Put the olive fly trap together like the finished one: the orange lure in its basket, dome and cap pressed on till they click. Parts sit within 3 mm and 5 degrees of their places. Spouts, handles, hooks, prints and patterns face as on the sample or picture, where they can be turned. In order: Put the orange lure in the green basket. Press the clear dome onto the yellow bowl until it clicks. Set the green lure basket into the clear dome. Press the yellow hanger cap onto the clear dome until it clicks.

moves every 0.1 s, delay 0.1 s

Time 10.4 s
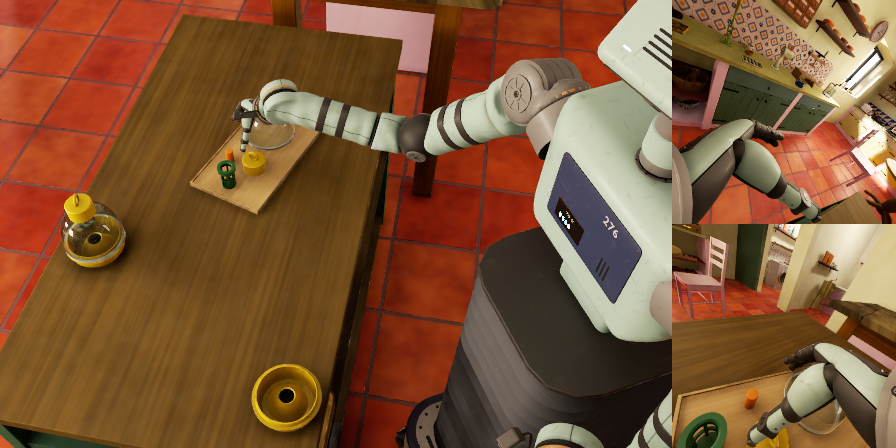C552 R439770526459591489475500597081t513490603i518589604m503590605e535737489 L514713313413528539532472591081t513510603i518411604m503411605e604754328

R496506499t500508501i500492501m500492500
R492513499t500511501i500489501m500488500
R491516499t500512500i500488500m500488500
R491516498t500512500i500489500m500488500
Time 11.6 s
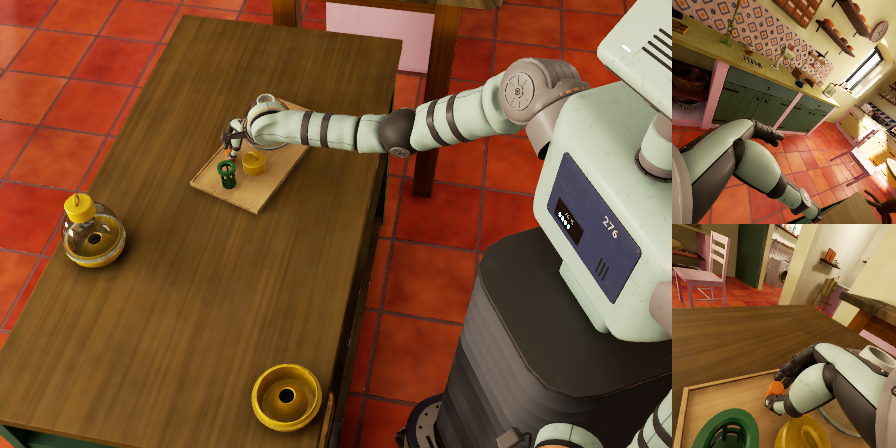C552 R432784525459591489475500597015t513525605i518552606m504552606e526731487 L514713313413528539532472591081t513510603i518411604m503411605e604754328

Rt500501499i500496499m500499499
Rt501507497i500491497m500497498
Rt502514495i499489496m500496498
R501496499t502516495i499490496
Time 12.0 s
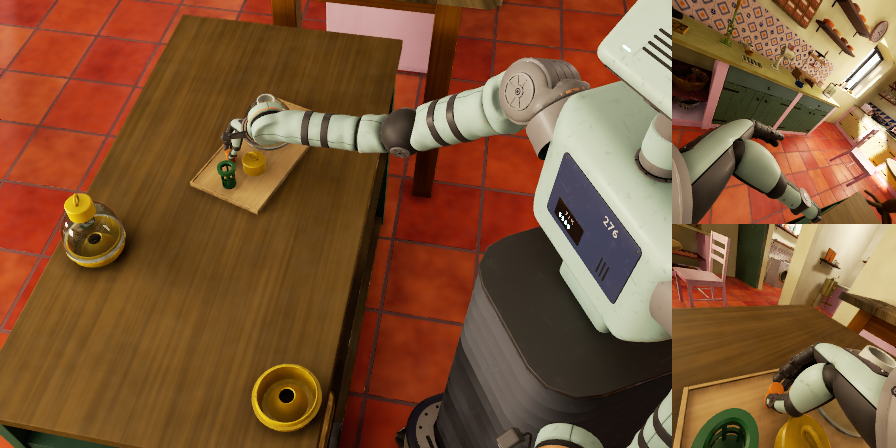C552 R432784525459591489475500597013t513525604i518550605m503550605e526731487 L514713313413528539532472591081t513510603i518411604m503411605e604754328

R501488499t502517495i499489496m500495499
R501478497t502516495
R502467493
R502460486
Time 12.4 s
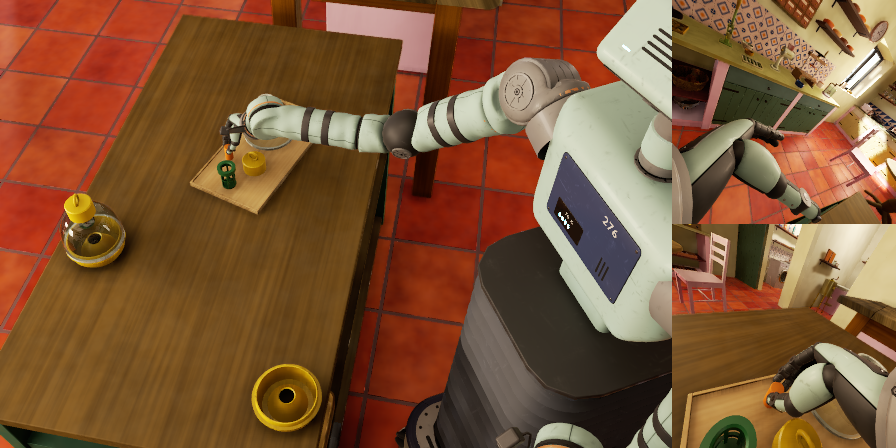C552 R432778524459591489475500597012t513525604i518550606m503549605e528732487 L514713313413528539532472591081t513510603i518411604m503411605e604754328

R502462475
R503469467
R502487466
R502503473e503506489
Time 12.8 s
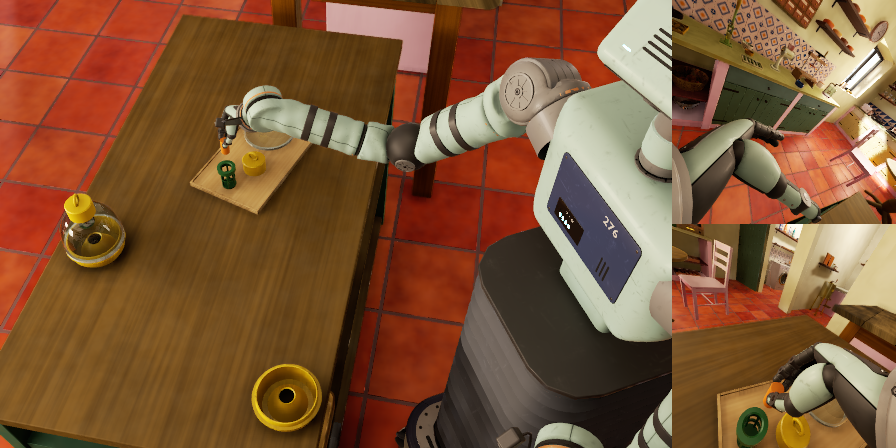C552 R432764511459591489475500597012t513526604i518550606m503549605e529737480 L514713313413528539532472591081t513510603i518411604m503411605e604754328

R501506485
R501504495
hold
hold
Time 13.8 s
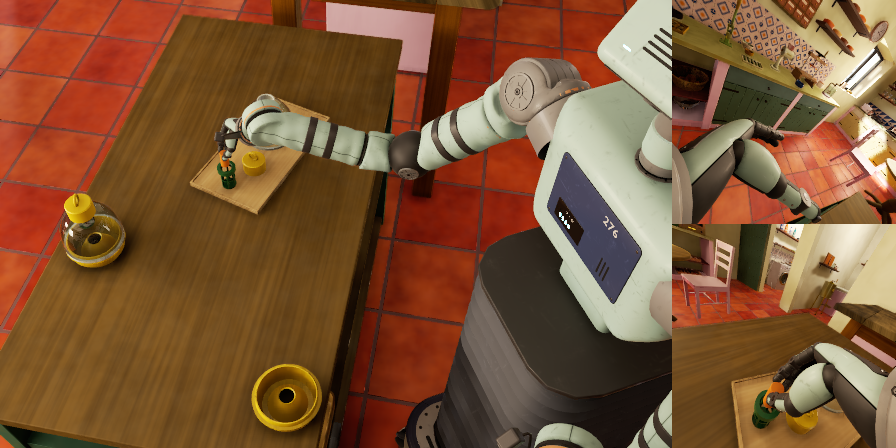C552 R433766507459591489475500597012t513526604i518550606m503549605e530738479 L514713313413528539532472591081t513510603i518411604m503411605e604753328

hold
R500501501501500498500
R499505502502500496500
R500506502501500497500
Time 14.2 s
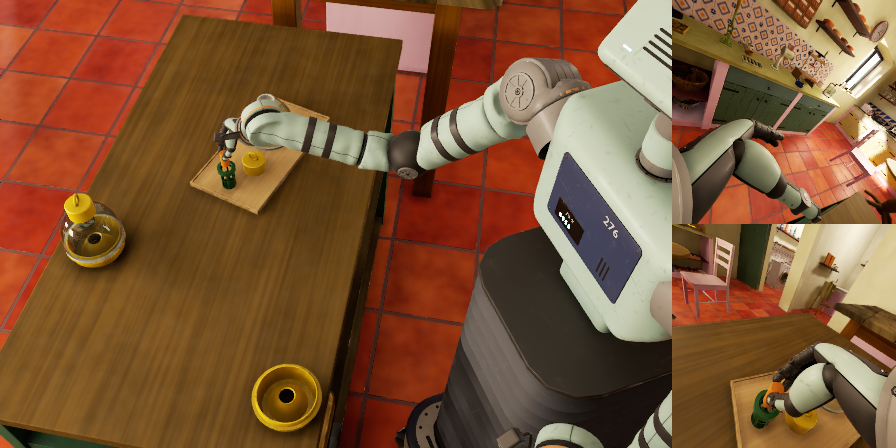C552 R432768508462592491475500597012t513526604i518550606m503549605e529737479 L514713313413528539532472591081t513510603i518411604m503411605e604753328

R501506501
R502506500
R503507500
R502507500
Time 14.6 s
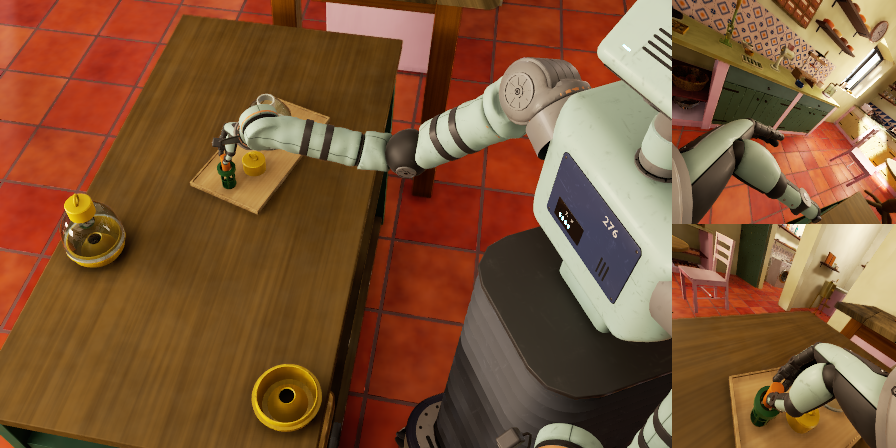C552 R432771508463592491475500597012t513526604i518550606m503549605e529737479 L514713313413528539532472591081t513510603i518411604m503411605e604753328

R501506500
hold
hold
hold
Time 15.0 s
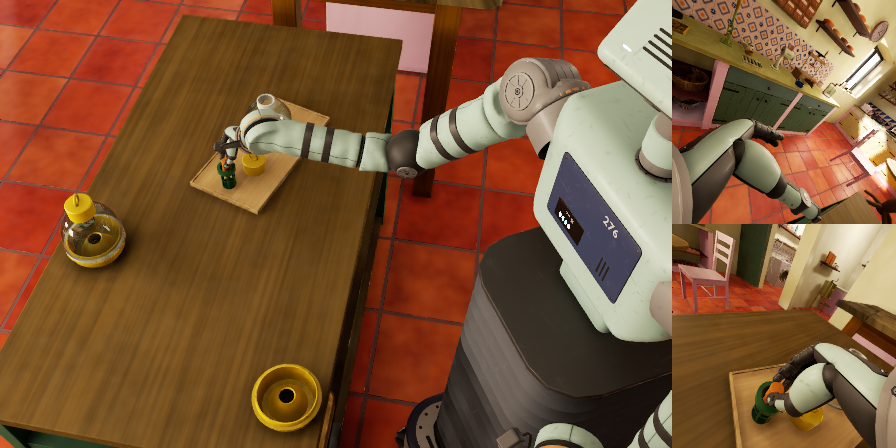C552 R433773508463592491475500597012t513526604i518550606m503549605e529737479 L514713313413528539532472591081t513510603i518411604m503411605e604753328

Rt501508498i499494498m500498499
Rt500501500i500499500m500499500
R501497499t500499500i500501500m500501500
Rt500499500i500502500m500502500
R502496500t500498500i500502500m500503500
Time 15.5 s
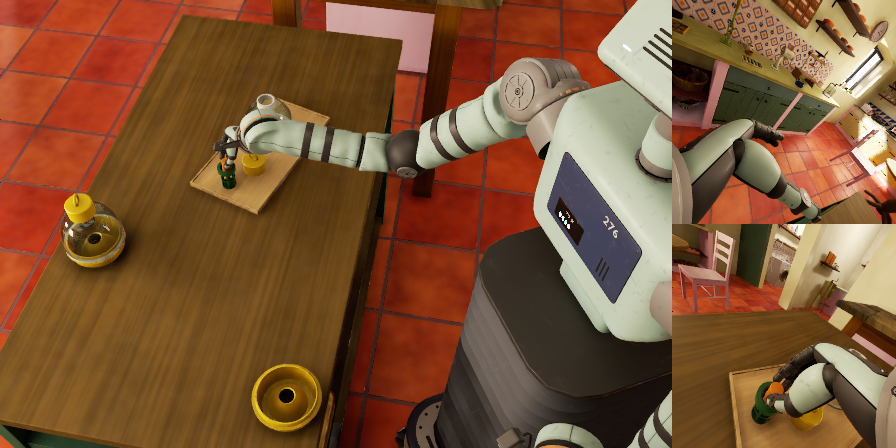C552 R433773508463592491475500597015t512524605i518551606m503550606e529737479 L514713313413528539532472591081t513510603i518411604m503411605e604753328

R504493501t500498500i500503500m500503500
R508486504t500492500i500510500m500510500
R512479510500499500500t500487500i500514500m500515500
R517476520500497499500t500483500i500518500m500518500
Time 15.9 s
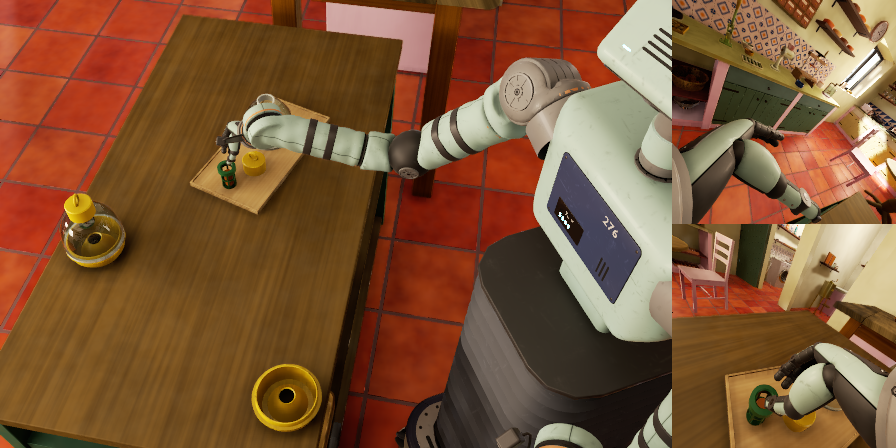C552 R435768511463592490474500597030t512517605i518560606m503559606e531738480 L514713313413528539532472591081t513510603i518411604m503411605e604753328

R521475529500496499500t500481500i500518500m500519500
R523477535501495500500i500514500m500515500
R523481539501495500500i500509499e516498528
R522485541500495499500e516494530
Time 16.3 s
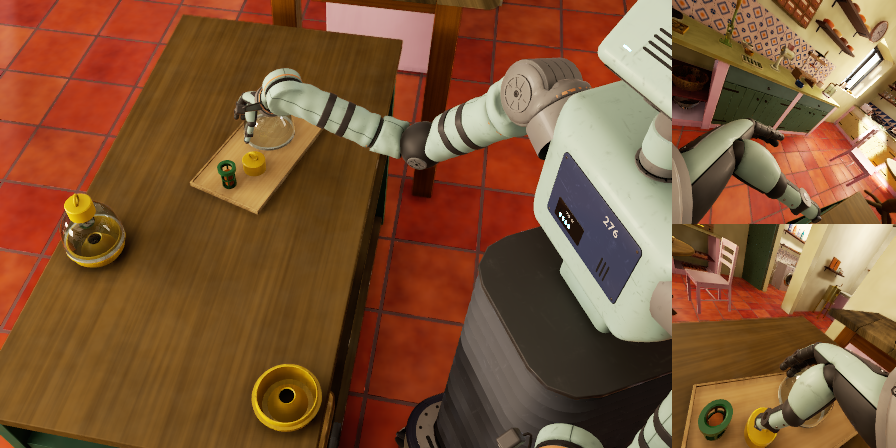C552 R445759526465593488467499595067t512499605i518578606m503579606e538739490 L514713313413528539532472591081t513510603i518411604m503411605e604754328

R522487541500495499500t501500500
R521489541500495500500
R519493540500495500500
R515499535500496500500
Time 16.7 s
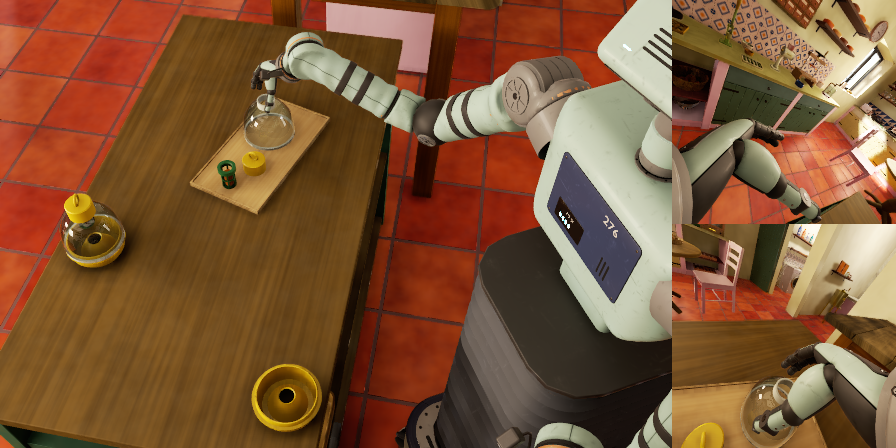C552 R454755544466593485460500592068t513499605i518580605m503580606e544735501 L514713313413528539532472591081t513510603i518411604m503411605e604754328

R511504527
R506504514501499500500
R503502504
hold
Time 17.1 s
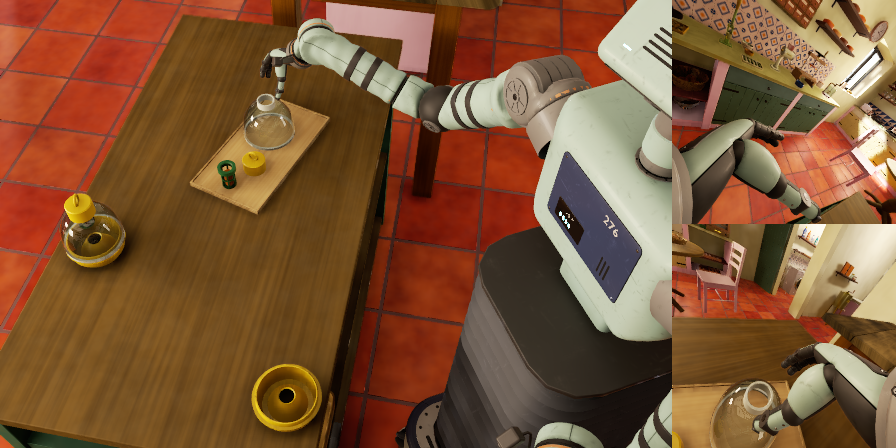C552 R456757552467593485457500590068t513499605i518580605m503580606e546733505 L514713313413528539532472591081t513510603i518411604m503411605e604754328

hold
hold
hold
R497507498t500504500i500494500m501496500
R494514496499500500500
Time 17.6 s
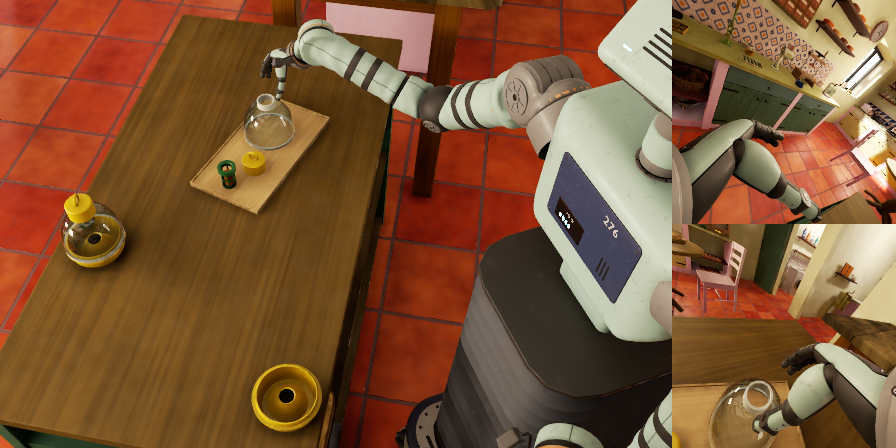C552 R456758552467593485458499591068t513499605i518580605m503580606e546733505 L514713313413528539532472591081t513510603i518411604m503411605e604754328

R494515495t500504500m500496500
R495512496t499500500m500500499
R497510497t500505500i499496500m500498499
R499507498t500501500i500499500m500498500
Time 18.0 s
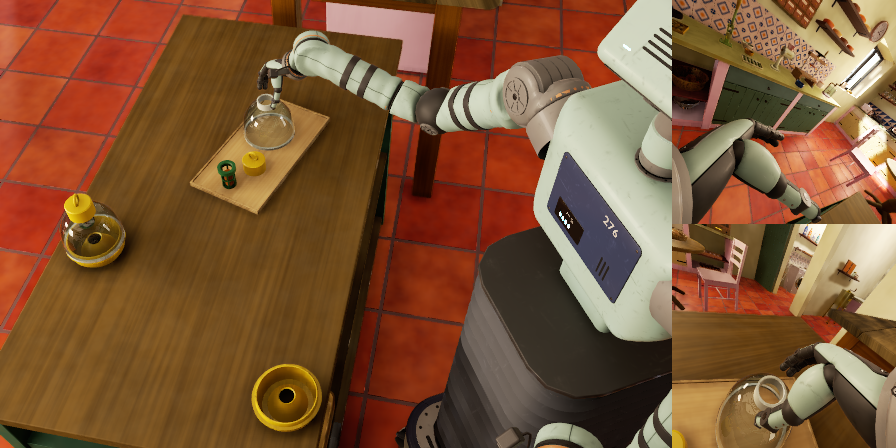C552 R453765550467593484458501591060t513503605i518574605m503576605e544733503 L514713313413528539532472591081t513510603i518411604m503411605e604754328

R500502499t500503500i500497500
Rt500500499i500501500
R501498499
Ri500502500
Rt500503500i500496500m500497500
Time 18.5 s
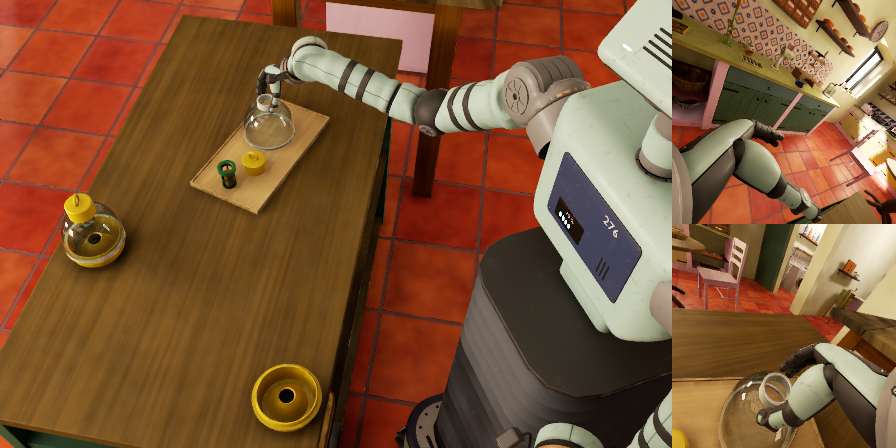C552 R452767550467593484458500591056t513505604i518573605m503574605e544733503 L514713313413528539532472591081t513510603i518411604m503411605e604754328

R501499500t500509501i500490500m500492500
Rt500514501i500488500m500488500
Rt500512500i500488500m500488500
R501496499t500510500i500495500m500489500
R502487498t500499500i500499500m500499500
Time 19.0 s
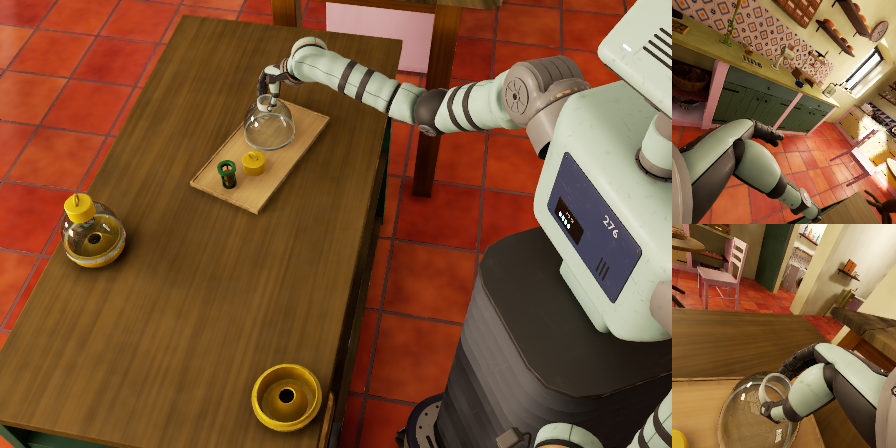C552 R452767550467593484458500591037t513514605i518563606m503563606e544733503 L514713313413528539532472591081t513510603i518411604m503411605e604754328

R502477496t501516497i499490498m500496498
R502467489500497500500t502532489i499480494m500491496
R503460481500493501500t504542481i499473490m501486494
R505461470500492500500t504539483
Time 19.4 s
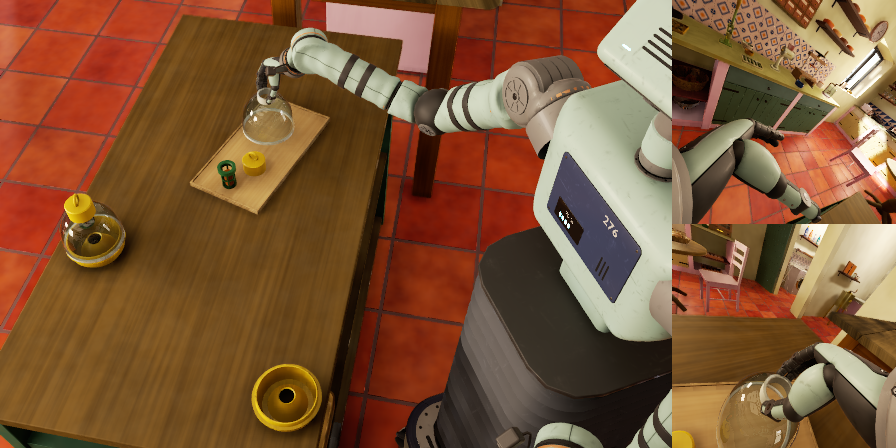C552 R453756546467593483455500589033t513517605i518561605m503563605e544733503 L514713313413528539532472591081t513510603i518411604m503411605e604754328

R506465461500491500500t504540482i499472490m501481494e502506495
R505471455500491500500t504538483e502508492
R506477451499491500500t504537483i499475491e500509488
R506482448499490500500t503534485i499479492m501483494
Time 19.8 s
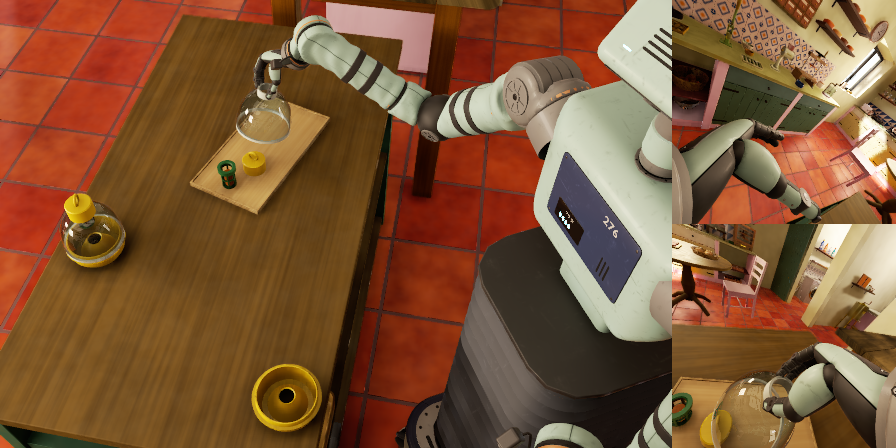C552 R455743529470593480444500583030t513518604i518558605m503563606e545737499 L514713313413528539532472591081t513510603i518411604m503411605e604754328

R506485447500490500500t502530489i499482494m501486496
R507489446499491500500t501525492i499485496m501488497
R507491446499491499500t501523493i500487496m501487496
R506493445499490499500t501521494i500488497m501488497
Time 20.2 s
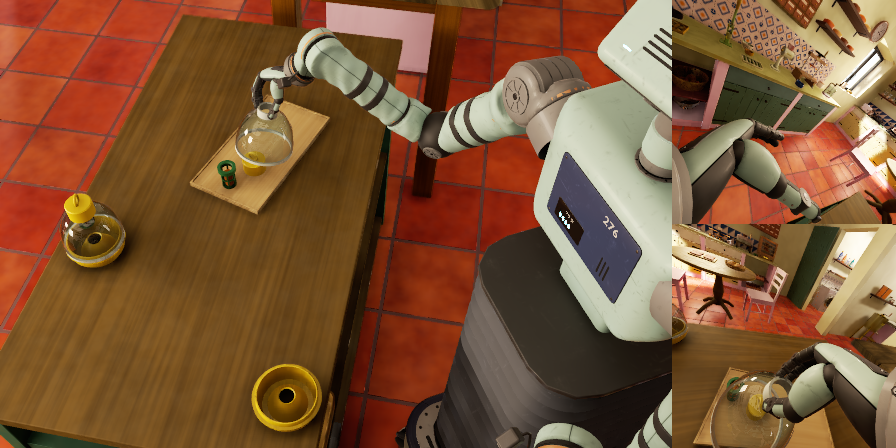C552 R457738506473593475433500574031t513518604i517559605m502563606e545742491 L514713313413528539532472591081t513510603i518411604m503411605e604754328

R506495445499490500500t501520495i500489497
R507497446499491500500
R507498445500491500500t501526492i499486496m502487496
R506500445500490500500t502529490i499484495m501486495e499506480
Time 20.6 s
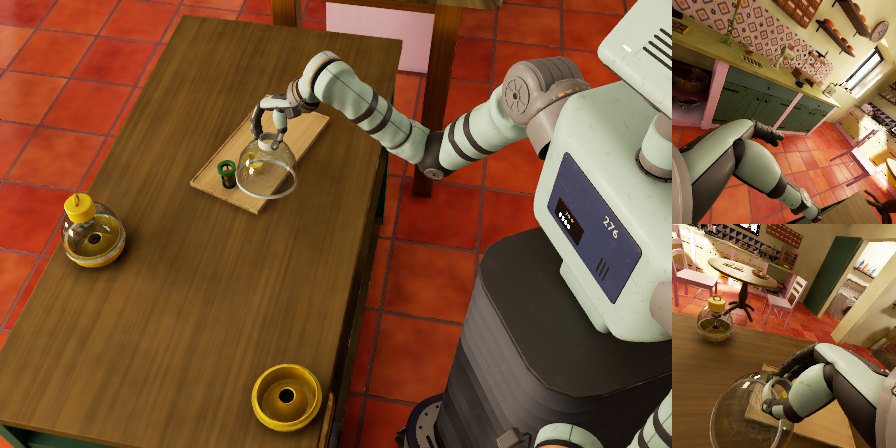C552 R460737482476593472423500564032t513517604i518558605m502563606e544746481 L514713313413528539532472591081t513510603i518411604m503411605e604754328

R506501446499491500500t502531489i499483494m501485495e499505481
R507501447499491500500t502532488i499482494
R507502447499490500500t502533488
R506503447499491499500
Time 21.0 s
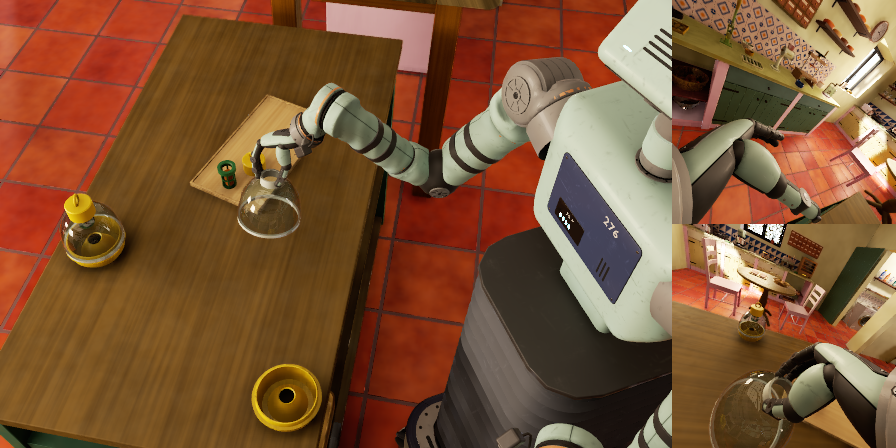C552 R462738461480593469416500554031t513517604i519558605m503563606e544748474 L514713313413528539532472591081t513510603i518411604m503411605e604754328

R506504447500491499500t502532489
R507505447500491500500t502531489i498484494e499502483
R507505448499491500500t502529490i498484495e498500488
R506506448499491500500i499485495m501486495e494497495
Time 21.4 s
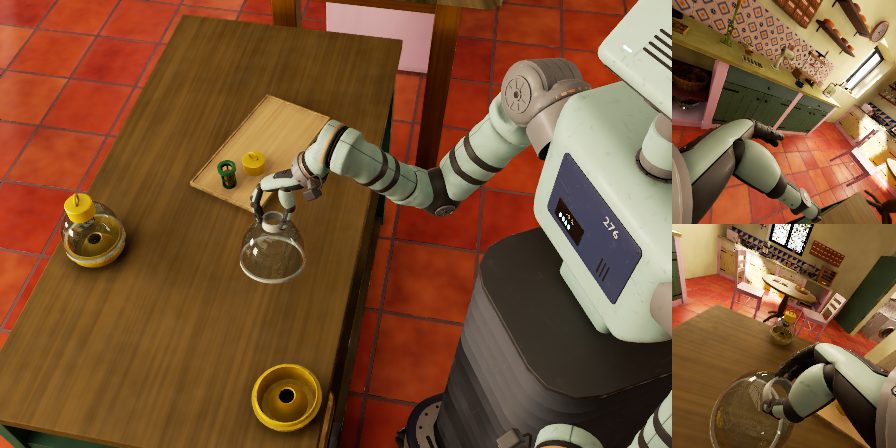C552 R465741434485593467409500541031t513517604i518558605m503563606e543749463 L514713313413528539532472591081t513510603i518411604m503411605e604754328

R506507448499491500500t502528491e492496495
R507508449499491500500i499486496e492497490
R506508448499490500500e489495491
R506509449499490500500e487493492
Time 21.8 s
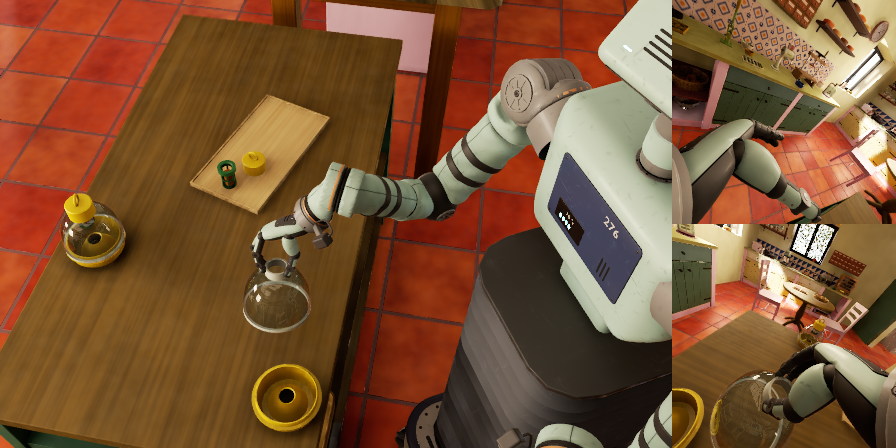C552 R468744411490593465404500528031t513517604i518558605m503563606e539747460 L514713313413528539532472591081t513510603i518411604m503411605e604754328

R506510450500491500500e488493488
R506511451499492500500e485491489
R506512453499492500500e483489492
R505512462499493500500e488491491
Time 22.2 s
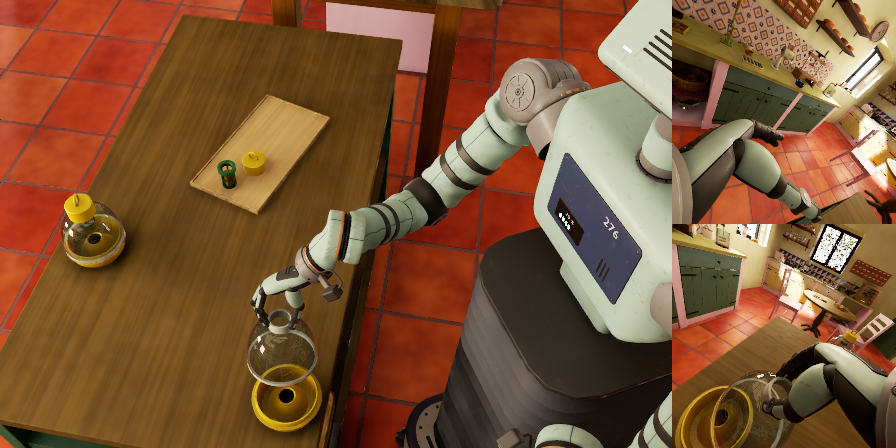C552 R471750388495593464401500515031t513517604i517558605m503563606e533743454 L514713313413528539532472591081t513510603i518411604m503411605e604754328

R503511472499495500500t501527492m501487496e494495490
R502507485
R501502495
R501500500
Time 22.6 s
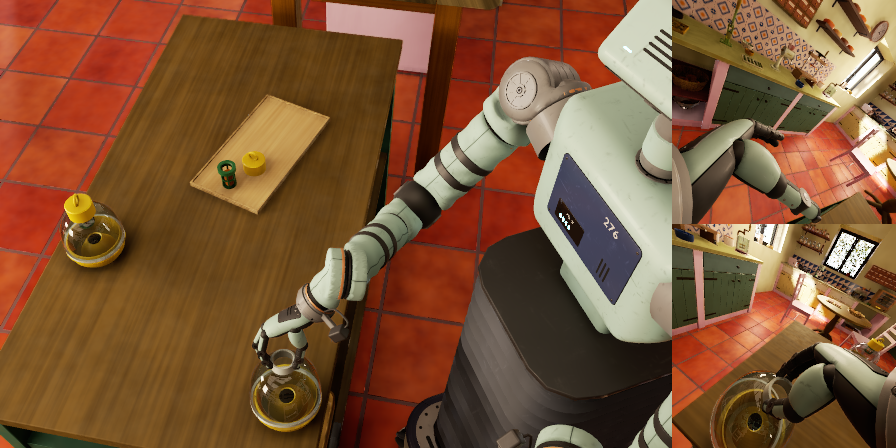C552 R472754377497593464400500509031t513517605i517558605m503563606e531742451 L514714313413528539532472591081t513510603i518411604m503411605e604754328

hold
hold
Rt502528491
hold
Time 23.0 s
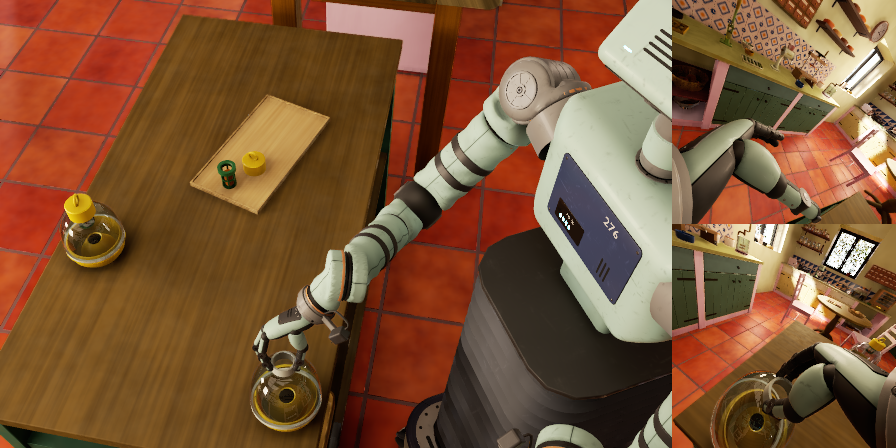C552 R472755377497593463400500509031t513517604i517558605m503563606e531742451 L514713313413528539532472591081t513510603i518411604m503411605e604754328

hold
R500499502t502530490i500485495m501486495
hold
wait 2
R501496499506500500500e491493496
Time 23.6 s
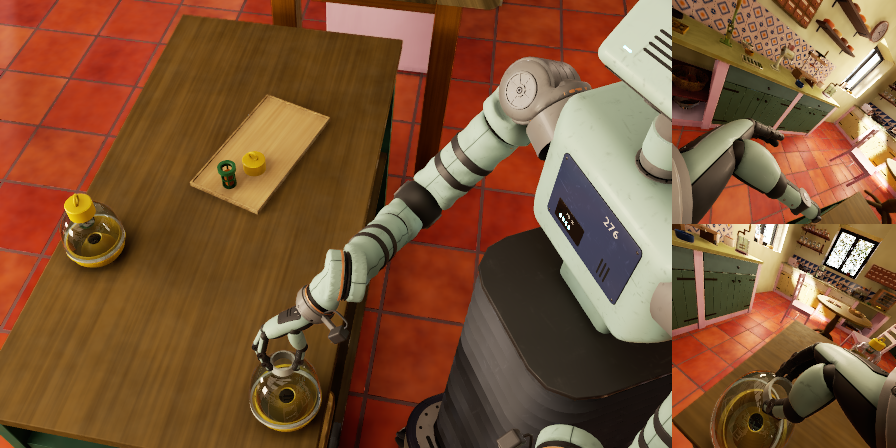C552 R472755377497593463400500509031t513517604i519557605m503563606e531742452 L514713313413528539532472591081t513510603i518411604m503411605e604754328

R501495496511500500500e483487491
R500496495513500500500e482485489
R500499495512500500500e485485489
R500499497508500500500e491490492
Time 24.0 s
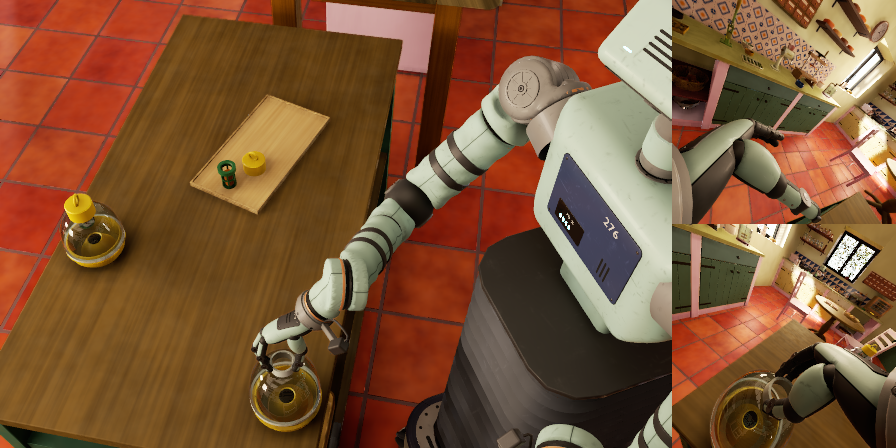C552 R471754376497598479400499509031t513517604i519557605m503563606e525736448 L514713313413528539532472591081t513510603i518411604m503411605e604754328

hold
R501498501501500500500
R501498501
hold
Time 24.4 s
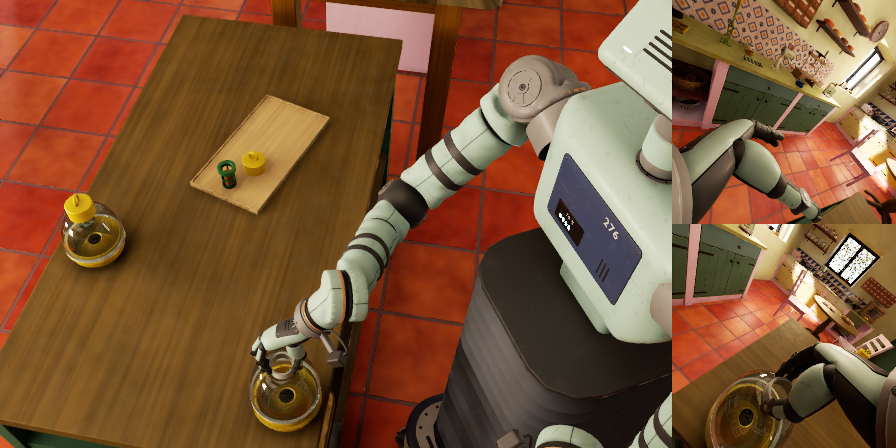C552 R471754376497599484400499509031t513517604i519557605m503563606e524735446 L514713313413528539532472591081t513510603i518411604m503411605e604754328

hold
R501502500500500499500
R501505499501500499500
R501507500
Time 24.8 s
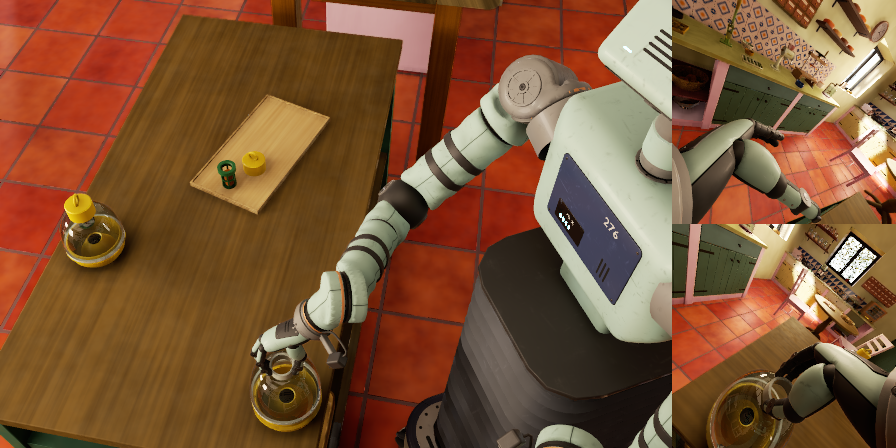C552 R471756375498599485400500509031t513517604i519557605m503563606e524735446 L514713313413528539532472591081t513510603i518411604m503411605e604754328

R501507501
R501507501
R501507501
R501509501
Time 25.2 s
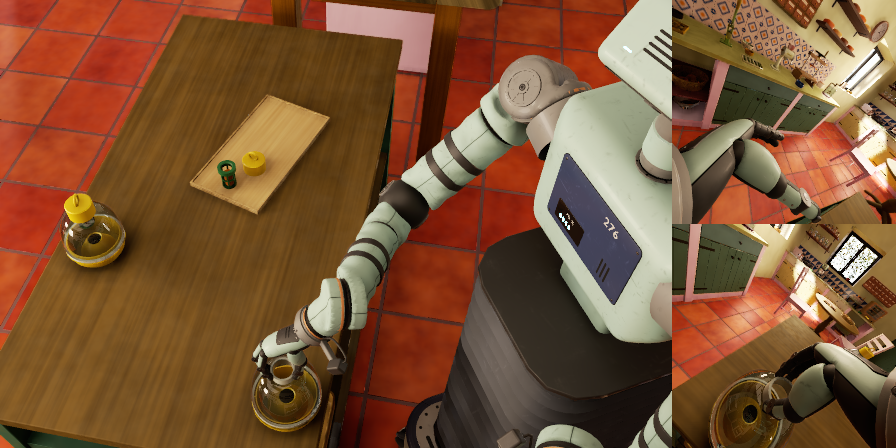C552 R471759375498599485400499509031t513517604i519557605m503563606e524736446 L514713313413528539532472591081t513510603i518411604m503411605e604754328

R501510501
R501513501t503531489i498485495m502485495
R501516501t503531489i498482494m501487496
R500517501t503533487i498480493m501486496
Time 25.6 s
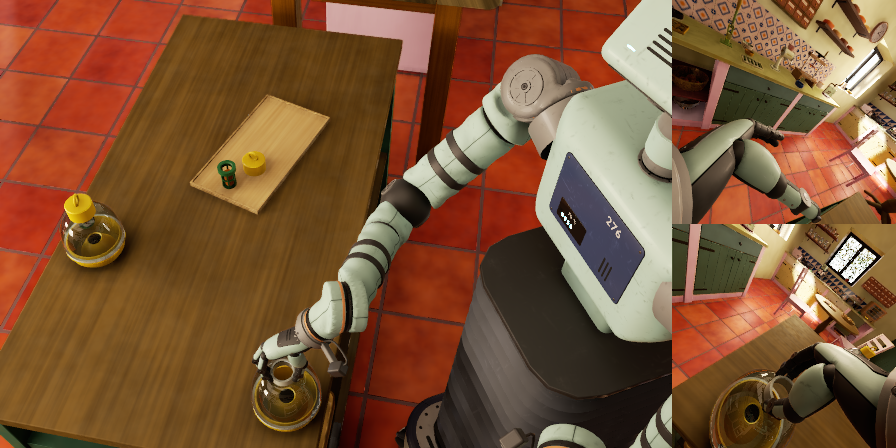C552 R472761375497599484400498509031t513518604i518558605m504563605e525736447 L515713313412528539532472591081t513510603i518411604m503411605e604753328

R500518501t504536485i499478492m500484496
Rt504538484i499476491m500483496
R497500500500500499500
hold
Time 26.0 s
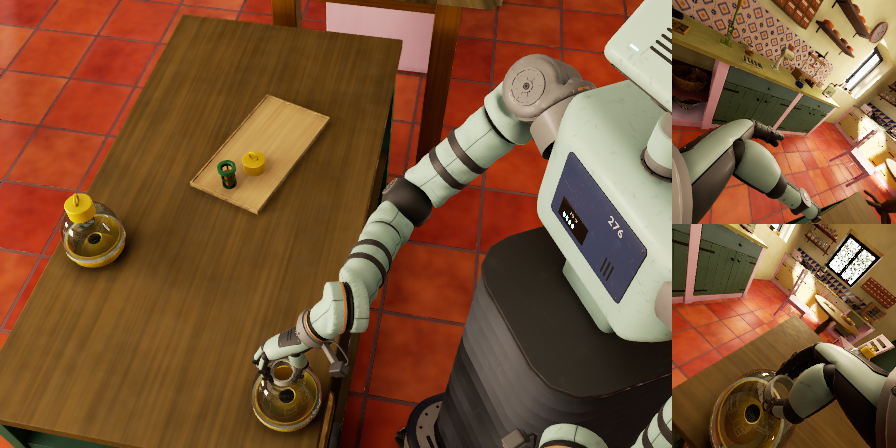C552 R471761375497599484400498508030t513518604i518558605m502563605e525736447 L515713313412528539532472591081t513510603i518411604m503411605e604754328

hold
hold
hold
R501502501
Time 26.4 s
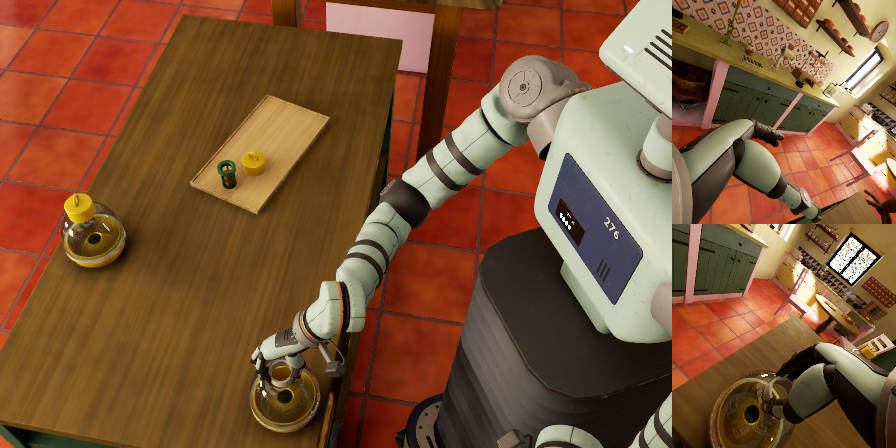C552 R471761375497599484400499509030t513517604i518557605m502562605e525736447 L514713313413528539532472591081t513510603i518411604m503411605e604754328

R501501501500500500500
R501500501
R501499501
R501498501t502532489i499482494m502487496
R501496501t502528491i499484495m502488497
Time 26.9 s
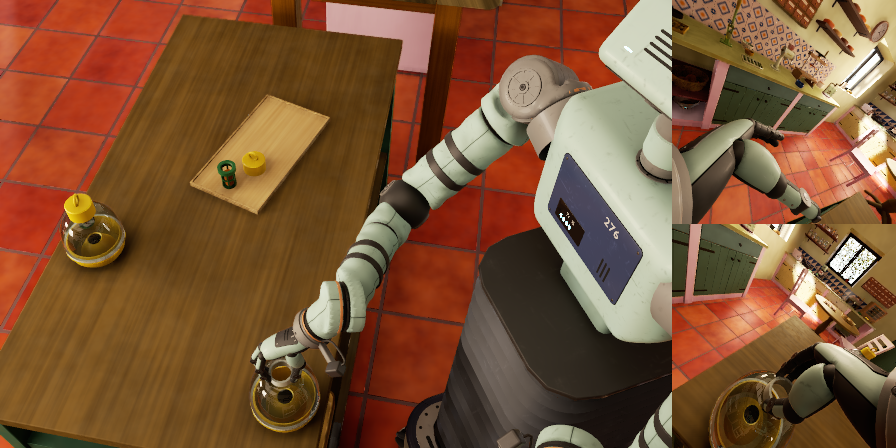C552 R471761375497599484400498509030t513517604i518557605m502562605e525736447 L514713313413528539532472591081t513510603i518411604m503411605e604754328

R501495501t501526492i500486496m502489497
R501495501t501524493i500487496m501490497
Rt501523494i500488497
Rt501525493i499487496
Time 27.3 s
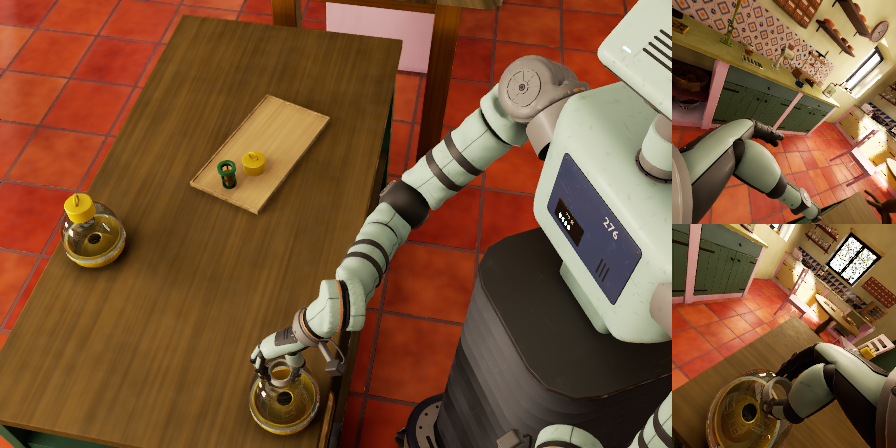C552 R471760375497599484400499509031t513517604i518558605m503563606e525736447 L514713313413528539532472591081t513510603i518411604m503411605e604754328

Rt502528491i499485495m501488496
Rt502530490i498484495m501487496
hold
R501499501t501516497i499491498m500493499
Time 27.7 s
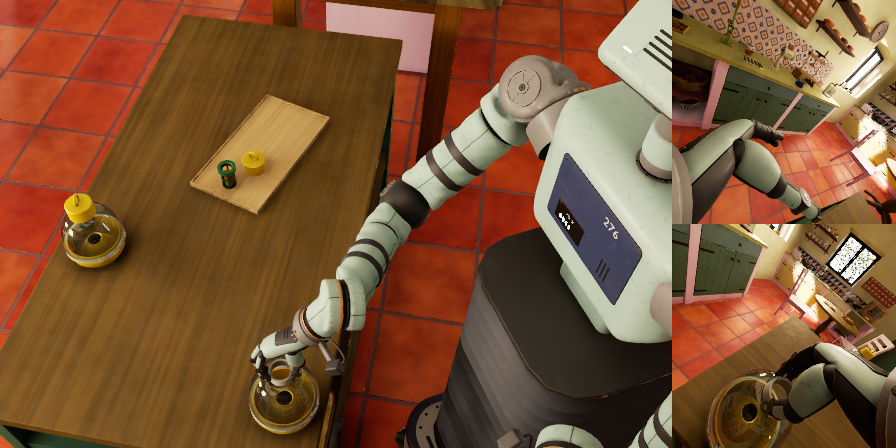C552 R471760375497599484400499509031t513517604i518558605m503563606e525736447 L514713313413528539532472591081t513510603i518411604m503411605e604754328

R501502501t500499500i501500500m499500500
R501502501i501501500m500501500
Rt500499500i501502500m500502500
Rt500499500i500502500m501502500
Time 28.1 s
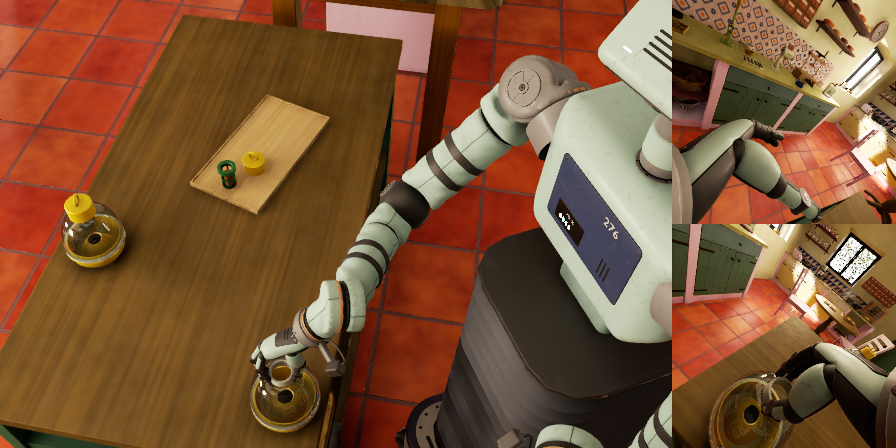C552 R471761375497599484400499509035t513514604i519559605m502564606e525736447 L514713313413528539532472591081t513510603i518411604m503411605e604754328

R501496501t500498500i500503500m500503500
R500491507t500492499i500509500m500507499
R498486517t500488500i499514500m500512499
R495485529499504501500t500486500i499517500m501514499e500502518
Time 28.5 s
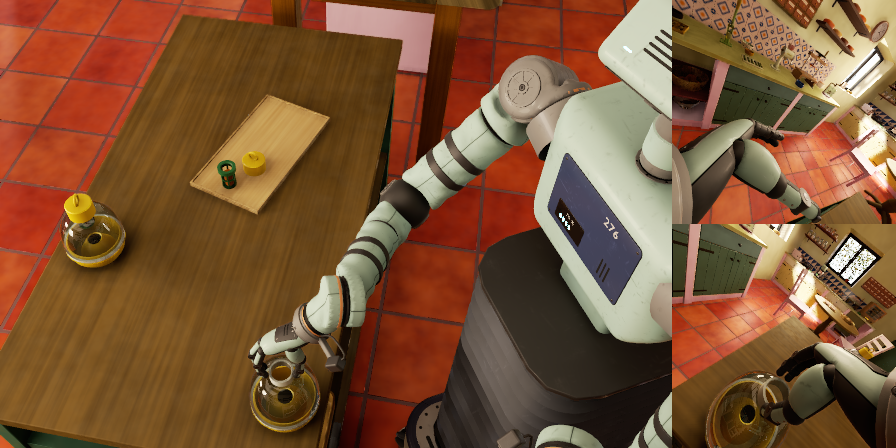C552 R470758378497599484400499509049t513508604i519567605m503571605e525737449 L514713312413528539532472591081t513510603i518411604m503411605e604754328

R492488541498510501500m501509500e503504523
R491492548498513501500t500495500e507507526
R490495551498513502500e509507526
R489498552499514502500e509506527
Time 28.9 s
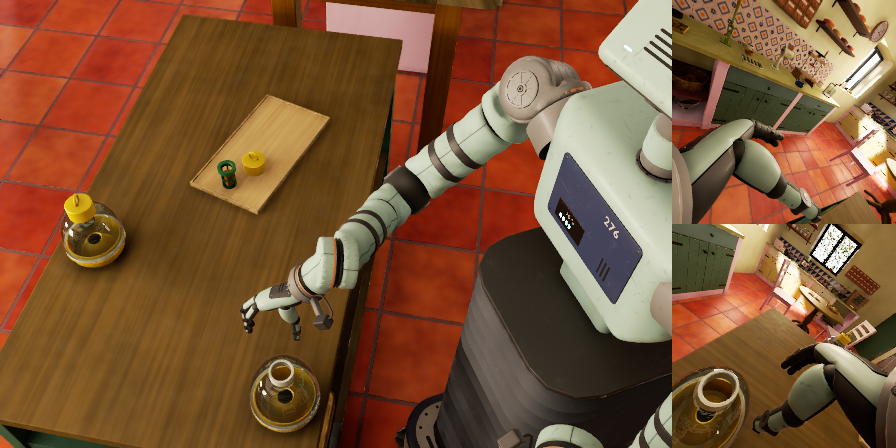C552 R466754395493598482403497523068t513499604i518579605m504580605e526738457 L514713313413528539532472591081t513510603i518411604m503411605e604753328

R489499551499514502500e509505526
R489500551498514502500e509504526
R489501551498514502500e509502526
R490502550498514502500e509500525
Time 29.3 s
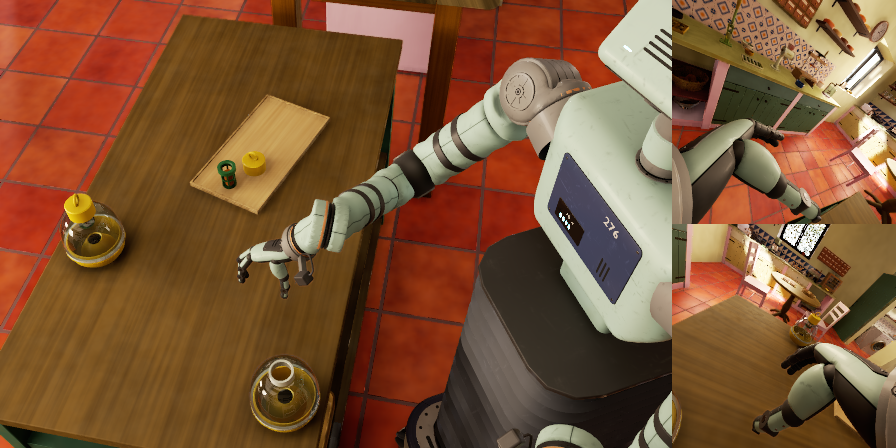C552 R461754418486597481410496543069t513499604i518580605m504580605e531741469 L514713313413528539532472591081t513510603i518411604m503411605e604753328

R490502550498514502500e509499523
R489502550498514502500e508498522
R489503550498514502500e507497521
R489504550498514501500e507496520
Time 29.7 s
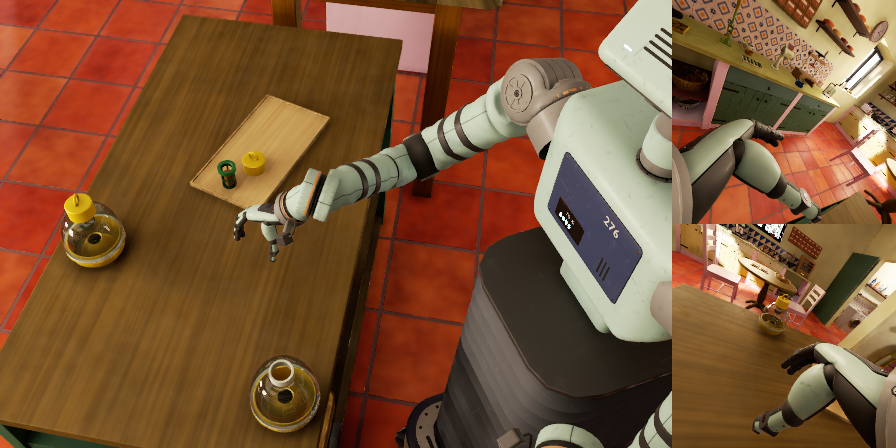C552 R455756443479596481423496564069t513499604i518580605m504580605e536740483 L514713313413528539532472591081t513510603i518411604m503411605e604753328

R489504549498513501500e506495519
R489504549499514502500e505495518 L501499500
R489505550499514502500
R489505549498514502500
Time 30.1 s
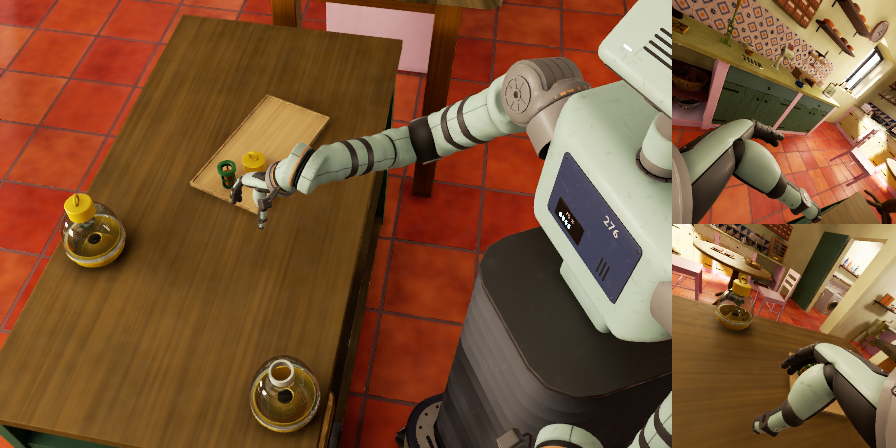C552 R449759466473595483438497578069t513499604i518580605m504580605e538738491 L514713313413528539532472591081t513510603i518411604m503411605e604754328

R489506549498514502500
R489506549498514502500e500491513
R489507548498513502500e497490512
R488507548499513502500e495491509
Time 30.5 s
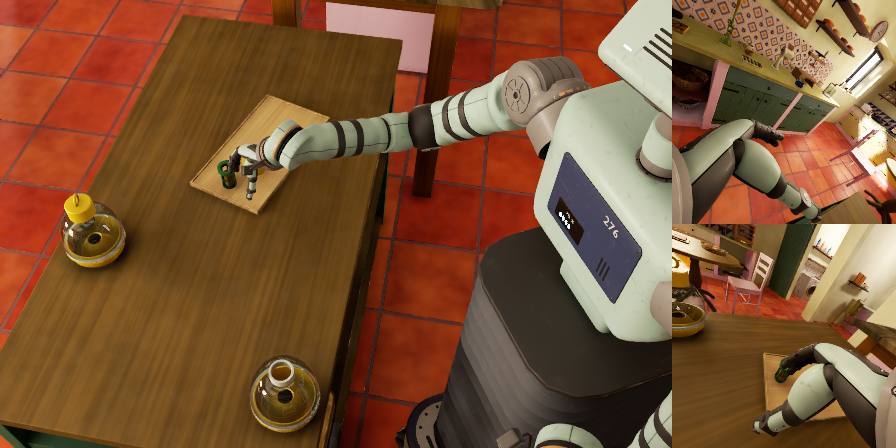C552 R443762488468593485456499590069t513499604i518580605m504580605e538734496 L514713313413528539532472591081t513510603i518411604m503411605e604753328

R488508547499514502500e493491506
R488509541499512502500
R490510533499509502500
R493508522499506501500
